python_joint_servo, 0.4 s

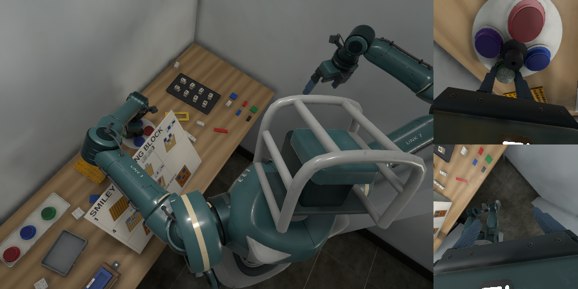R joints -2 120 21 116 125 -92 33, 335 -345 382, 0 0 -100, 0 -100 0, 110. L joints 89 28 -126 68 -93 65 129, 556 292 30, 5 30 -95, -100 10 -2, 39. Torso joints 431. Base. Camera -20 289 1061, 35 -29 -89, -37 -92 15
right.servo_j([-0.032, 2.101, 0.368, 2.021, 2.186, -1.603, 0.570])
right.gripper.move(0.110)
left.servo_j([1.558, 0.496, -2.196, 1.194, -1.620, 1.143, 2.250])
left.gripper.move(0.039)
torso.move(0.431)
base.move(0.000, 0.000, 0.000)

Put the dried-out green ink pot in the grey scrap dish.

left.servo_j([1.604, 0.526, -2.189, 1.235, -1.612, 1.175, 2.241])
left.gripper.move(0.029)
